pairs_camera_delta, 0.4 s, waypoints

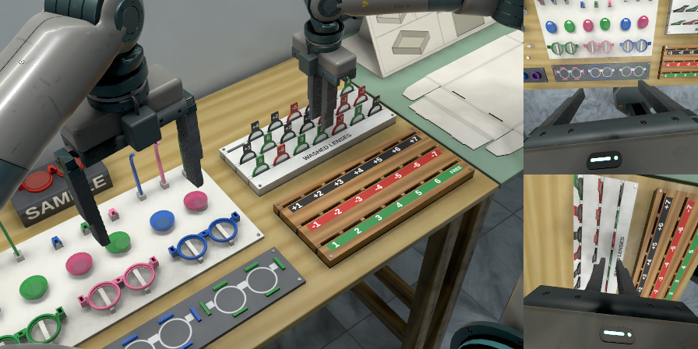R 118 -114 1119, 5 71 70, 57 56 -60, 26. L -139 35 698, 5 71 70, 75 -49 45, 128. Base. Camera 771, -5 -71 -70

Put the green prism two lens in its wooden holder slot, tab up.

R: position x=+1 y=+17 z=+17 rotation rx=+0.0 ry=+0.0 rz=-0.1 | L: position x=+0 y=+0 z=+0 rotation rx=+0.0 ry=+0.0 rz=+0.1 | base forward=+0 left=+0 turn_left=+0.0
